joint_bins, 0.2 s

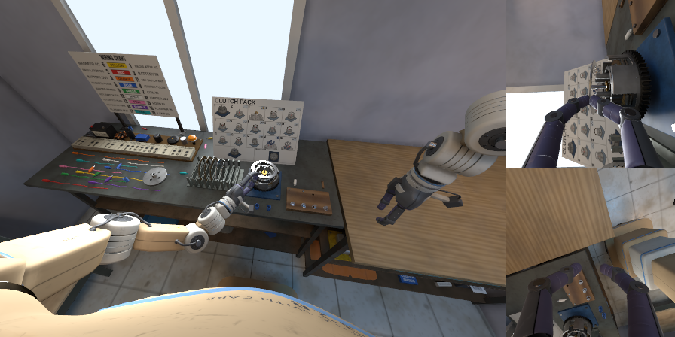R joints 111 46 -117 112 -73 8 -4, 362 -324 992, 0 0 -100, -92 38 0, 27, tips 0 -22 146, 0 22 146. L joints 34 19 -98 69 53 -5 52, 504 56 915, 86 -50 0, 0 0 -100, 0, tips 0 5 144, 0 -6 146. Torso joints 575. Base. Head 8 49. Camera 94 10 1441, 64 9 -76, 14 -99 0

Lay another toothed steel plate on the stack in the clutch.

128 128 128 128 128 128 128 56 128 128 128 128 128 128 126 124 130 121 128 130 130 0 128 128 128 128 128 128 128 128 128 128 128 128
